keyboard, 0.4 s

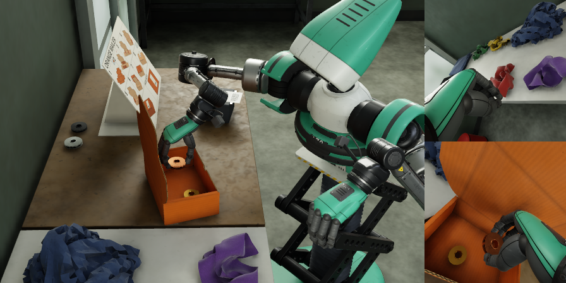R -94 902 1244, -3 100 -2, -95 -4 -31, 43, tips 15 17 124, 21 73 125, 4 75 125, -13 68 122, -28 70 109. L 229 807 849, -15 99 -8, 85 17 50, 0, tips 15 -44 124, 22 -54 126, 4 -50 125, -12 -51 122, -28 -53 109. Base. Camera 1011, 0 56 83, 100 -1 0

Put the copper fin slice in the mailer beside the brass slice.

R> a5 f47 s2 x15 thumb 1 7 -1 index 0 -2 0 L> thumb 0 1 0
